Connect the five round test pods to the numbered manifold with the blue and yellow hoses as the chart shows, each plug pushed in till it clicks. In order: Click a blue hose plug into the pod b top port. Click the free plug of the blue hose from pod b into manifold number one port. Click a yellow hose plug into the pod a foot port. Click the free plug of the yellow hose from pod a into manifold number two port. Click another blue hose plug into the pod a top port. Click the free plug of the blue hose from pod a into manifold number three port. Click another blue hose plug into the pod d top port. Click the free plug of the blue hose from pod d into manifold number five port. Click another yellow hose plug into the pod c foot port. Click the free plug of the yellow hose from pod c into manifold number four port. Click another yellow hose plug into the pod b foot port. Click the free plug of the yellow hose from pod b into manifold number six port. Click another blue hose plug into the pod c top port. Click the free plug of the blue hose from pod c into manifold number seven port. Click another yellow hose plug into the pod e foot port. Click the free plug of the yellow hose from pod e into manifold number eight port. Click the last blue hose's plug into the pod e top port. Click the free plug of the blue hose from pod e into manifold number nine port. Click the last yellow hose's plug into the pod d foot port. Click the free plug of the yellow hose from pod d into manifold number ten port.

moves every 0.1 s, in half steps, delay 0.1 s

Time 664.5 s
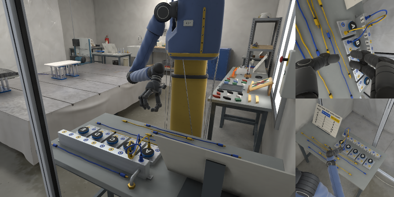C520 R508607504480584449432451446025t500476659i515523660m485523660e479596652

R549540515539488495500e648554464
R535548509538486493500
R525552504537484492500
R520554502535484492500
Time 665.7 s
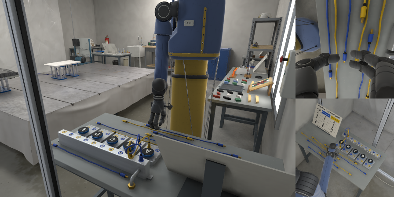C520 R518636508501600501449501414025t500476659i515523660m485523660e528607632

R503498501
hold
R503502501
R502520499500504500500
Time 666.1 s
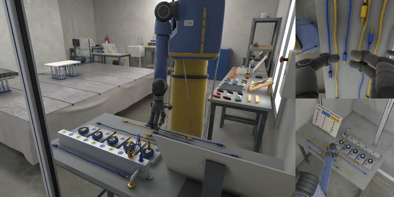C520 R518636508501600500449501414025t500476659i515523660m485523660e528607632

R501540497500506500500
R502546499
R501540502
R501530502
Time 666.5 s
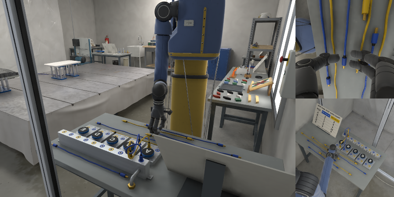C520 R518645507501600501446501416025t500476659i515523660m485523660e529607634

R503518501
R503508501
hold
Rm500500501
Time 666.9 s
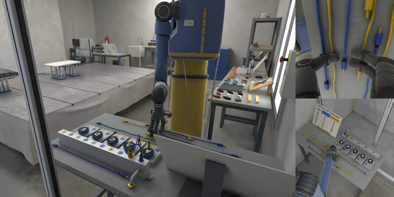C520 R518647507500600500447500416024t500476659i515523660m485522659e529607634

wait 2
Rt500501500
Rt500504500i500496500m500496501
Rt500505500i500495500
Ri500495500m500495500
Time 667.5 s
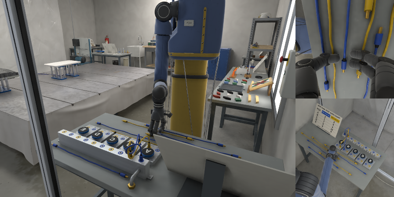C520 R518647507500600500447500415019t500478659i515520660m485520660e529607634

Rt500504500i500495500m500495500
Rt500503500i500495500m500495500
Rt500503500i500495500m500495500
Rt500504500i500495500m500496500
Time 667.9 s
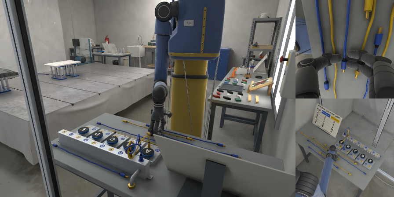C520 R518647507500600500447500415010t500482659i515514660m485515660e529607634

Rt500504500i500495500m500496500
Rt500504500i500495500m500496500
Rt500504500i500495500m500496501
Rt500499500i500495500m500502501
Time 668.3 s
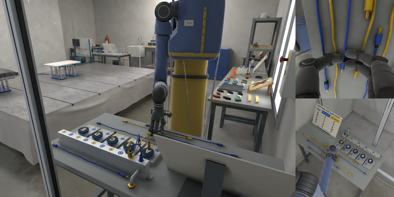C520 R518647507500600500447500415003t500485659i515509660m485511660e529607634

Ri500494499
Ri500494499m500502500
Rt500505498i500498498m500497499
R501502504
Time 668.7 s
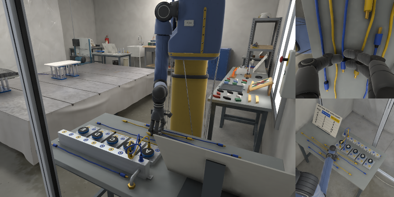C520 R518647507500600500447500415003t500484659i515505661m485512659e529607634

R501494504
R501482504
R503470501
R503464501i500497498m500496499
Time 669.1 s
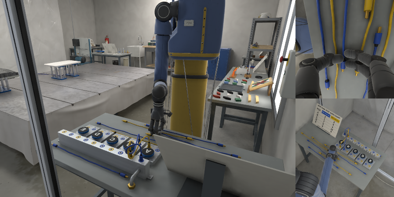C520 R518644507500600500446500416002t500485659i515507660m485512660e529607634

R503474501t500504498
hold
hold
hold
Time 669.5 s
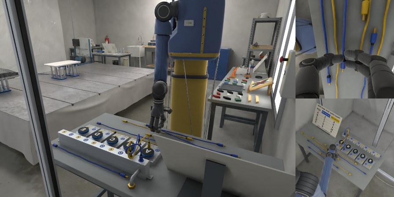C520 R518642507501600500446501416002t500485659i515507660m485512660e529607633

R503488501496510499500
R503480501491518499500
R505474502486526496500
R507470502482530496500
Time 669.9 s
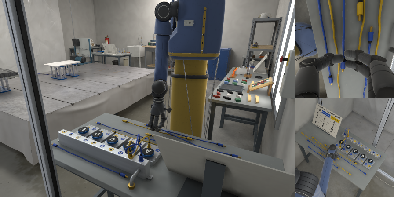C520 R518639507502600495437497422002t500485659i515507660m485512660e530607636

R509468501480532496500t500505497i500496498m500496498
R510468499481534494500t500506497m500495498
R514470497481534494500t500507496i500495497m500494497
R517470494479532494500t500508496i500495497
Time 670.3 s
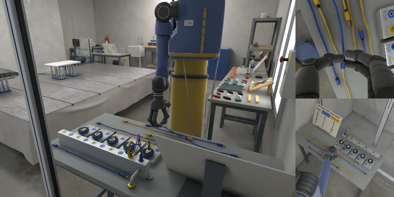C520 R520632506504598480420491440001t500486659i515507660m485512660e534607642

R521472495479532494500t500508495i500494496m500493496
R525472492478532493500t500509495i500493496m500492496
R525474492478532493500
R526476489478532493500
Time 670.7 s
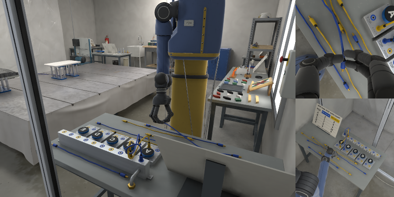C520 R524627504502594466408488462001t500486659i515506660m485512660e535607648

R526478485477532493500
R523480480477532493500t500507496i500496497m500494497
R519482476477530493500t500508496i500495497m500493497
R519482468475530496500t500509495
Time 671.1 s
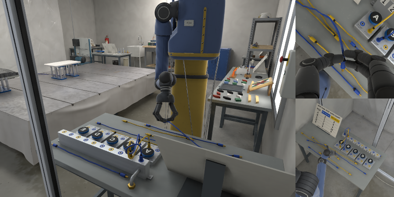C520 R528623500498587451402489486001t500486659i515506660m485512660e530607653

R518486466473530496500i500493496m500492496
R515488463474530498500e419494479
R517490463474530498500e442496467
R512492460475530500500m500491496e468498460
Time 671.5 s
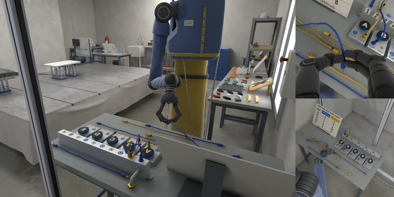C520 R531621491487577438401491509000t500486659i515506660m485512660e513606648

R510496461475530500500
R507498458473530503500
R500500458473528507500
R494502458473528509500e542504475
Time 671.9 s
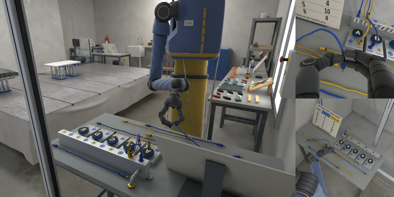C520 R531621482472565429405494531000t500486659i515506660m485512661e520607642

R490504459473528509500e539502472
R488506458472528510500e538502470
R484506459472526512500e535502467
R482506460471526514500e531500462
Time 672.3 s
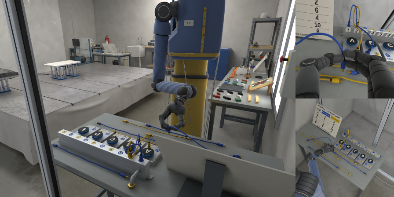C520 R527622473454548425414496550000t500486659i515505660m485512661e527607636

R479508463472524516500
R477510463472522518500
R474510462472520518500
R474512462473520520500
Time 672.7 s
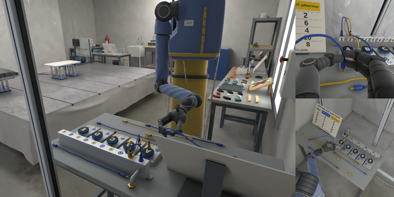C520 R522623465438527426423498564000t500486659i515505660m485512661e532607628

R469512460476516517500
R468512460481512513500
R471508470488506508500i500495497m500492496e495492455
R480506479i500494497
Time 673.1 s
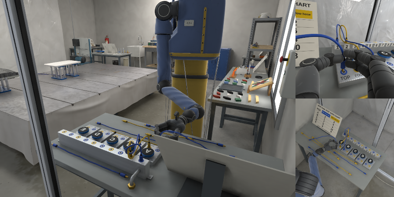C520 R515626457430511430429501571000t500486659i515505660m485511661e535605617

Rt500507496i500496498m500494497
R499498498t500505497i500497499m500495498
hold
hold
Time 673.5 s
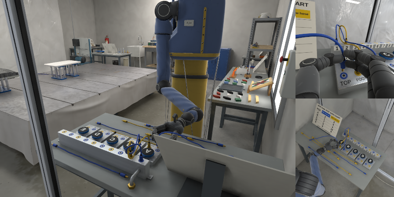C520 R513626456430510430429501571000t500486659i515506660m485512661e534605616

hold
R501498502
hold
R504500505
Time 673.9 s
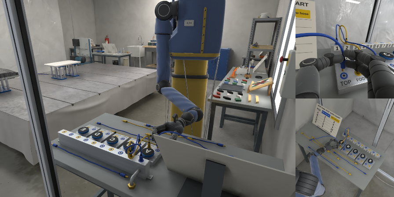C520 R513626456430510430429501571000t500486660i515506660m485512661e534605616

R505504509
R506506513
R507508515501500502500
R506508511
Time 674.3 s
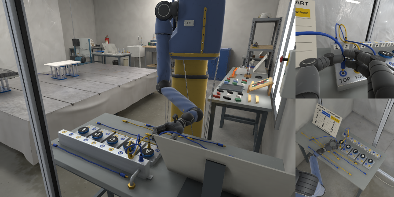C520 R514628458430510430429500571001t500486660i515506661m485512661e534605617

R501506504
R499504496
R496504495
R497504497
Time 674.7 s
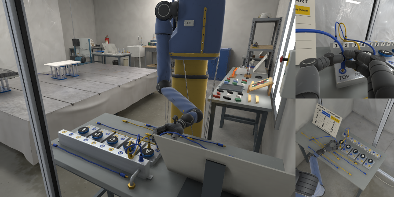C520 R514630457430510430429500571001t500486659i515506661m485512661e535605617

R497504499
R500506500
R503506501
R503506501i500496497
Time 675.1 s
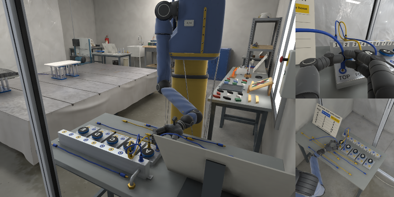C520 R513631457430510430429500571001t500486659i515506661m485512661e535605616

Rt500507496m500494497
Rt500508496i500495497m500493497
Rt500509495i500494496m500492496
hold
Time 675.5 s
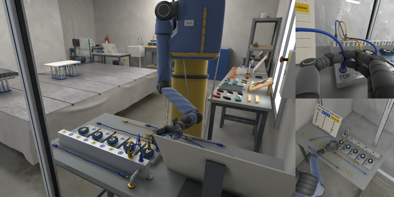C520 R513631457430510430429500571000t500486659i515506661m485512661e535605616

R503504503t500510494i500493495m500491495
R504508507
R504512507i500493496
R501510502
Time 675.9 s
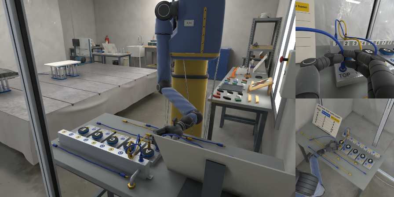C520 R513632457430510430429500571000t500486659i515506660m485512661e535605617

R501514502
R504516505
R504520505
R501524504
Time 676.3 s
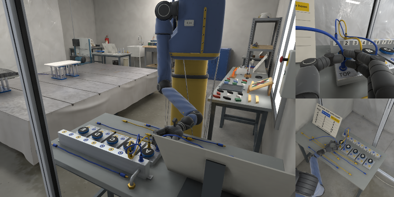C520 R514634457430510430429500571000t500486659i515505660m485512661e536605616

R501518502e497500492
hold
R501514502
R501504504
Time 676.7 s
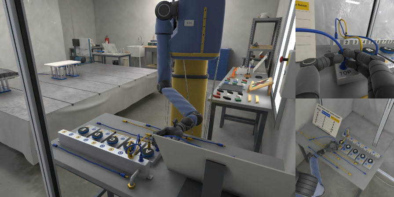C520 R514634457430509430429500571000t500486659i515505660m485512661e535605615

R499498504
R501496502
hold
R501500504
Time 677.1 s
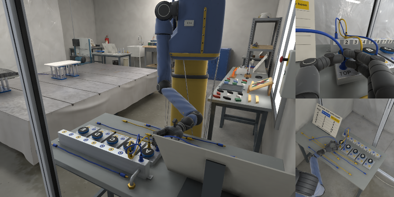C520 R514634457430510430429500571000t500486659i515505660m485512661e535605616

hold
Rt500509495i500494496m500491496
R501502502t500510494m500490495
hold
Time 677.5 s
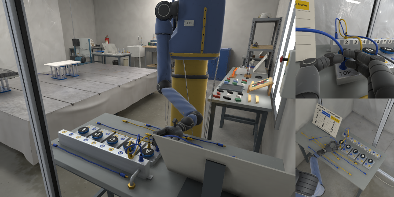C520 R514634457430510430429500571000t500486659i515505660m485512661e535605616

hold
hold
hold
hold
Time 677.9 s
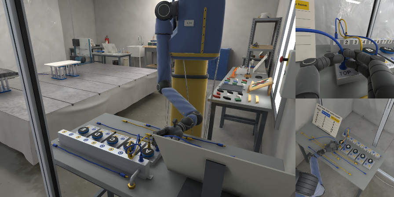C520 R514634457430510430429500571000t500486659i515505660m485512661e535605616

hold
hold
hold
hold
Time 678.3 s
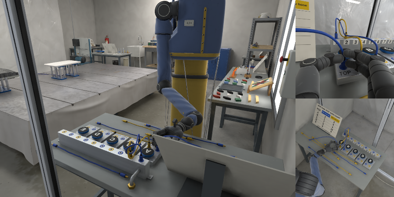C520 R514634457430510430429500571000t500486659i515505660m485512661e535605616

hold
hold
hold
hold
hold
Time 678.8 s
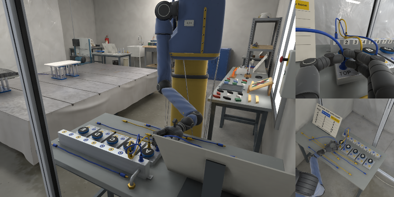C520 R514634457430510430429500571000t500486659i515505660m485512661e535605616

hold
R501500504
Rt500506495i500498497m500494496
Rt500498498i500508499m500502498
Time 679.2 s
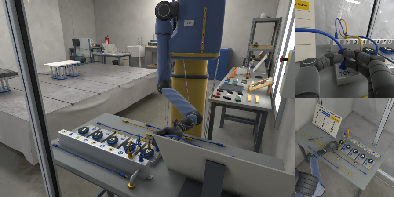C520 R514634457430510430429500571000t500486659i515505660m485512661e535605616

R504500505t500491500i500516500m500509499
R504500507t500490501i500516500m500511500
R509498508t500490502i500512501
R518492515t500495500i500505500m500504500
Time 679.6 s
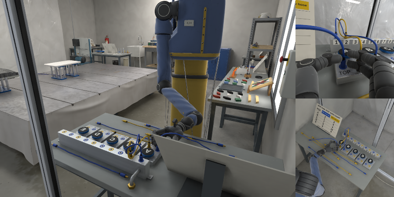C520 R514634458430510430429500571020t500478659i515520660m485520660e536605617

R529486524t500499499m500501500
R541476533502496493500
R548468535503492484500t500501500e496508546
R539468529504488475500e485508549
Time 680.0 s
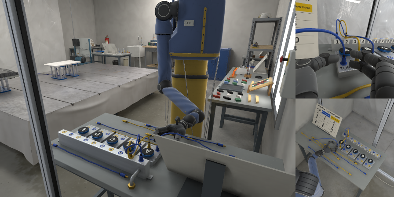C520 R520631463431513428428502569025t500475658i515522660m485522660e537606624

R527468518504486469500e476506546
R520470510505484466500
R521468506505482466500
R522466503504480467500
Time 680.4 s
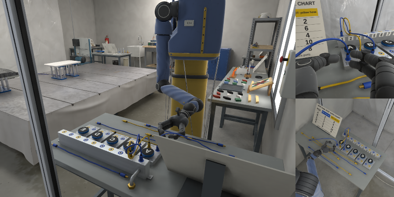C520 R526626466444530423423515562024t500476659i515522660m485522660e532607633

R523460500504480467500
R523462499504480467500e453498524
R528460495503480465500e451498519
R530462494503480465500e455498515
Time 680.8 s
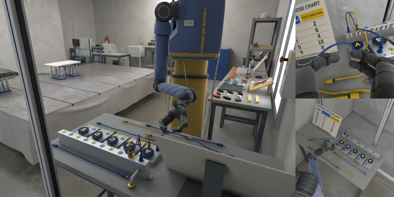C520 R532619466464544418421532552024t500476659i515522660m485522660e525607638

R538464493503480465500e465498514
R547468490505482466500e479498505
R557472487509482465500
R570476483514484468500
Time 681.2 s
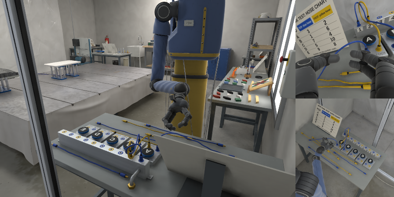C520 R540612464486553417425549544024t500476659i515522660m485522660e522607639

R580478481519486470500e557502462
R590482478528492476500e564498434
R592486477532496483500e551492407
R589488476535500490500e520484384
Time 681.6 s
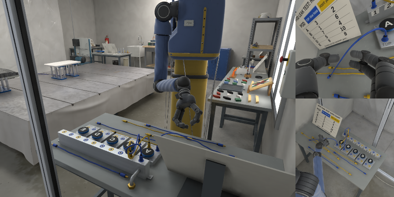C520 R557609460502567426432556548024t500476659i515522660m485522660e531606626

R583490478535504497500e479476364
R575490479534506499500e450464352
R569494479532508502500e449454350
R566494477531510504500
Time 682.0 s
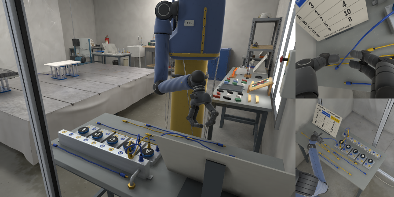C520 R573609456502582443436545562024t500476659i515522660m485522660e522600598

R574494477533512504500
R580498473534514506500
R587512470532518506500
R587532470530524507500
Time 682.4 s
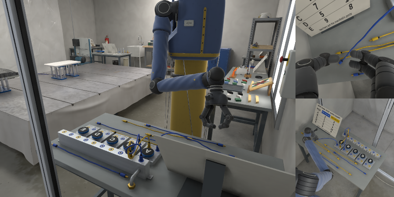C520 R588609452493592462441527576024t500476659i515522660m485522660e524587570

R571560478525528504500
R554582484518532502500
R532588493511530501500
R516576497504526501500
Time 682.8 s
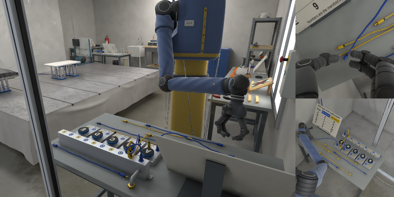C520 R601624447484597480458512590024t500476659i515522660m485522660e540581560

R506558500500516500500
R503536501
R501516502
hold
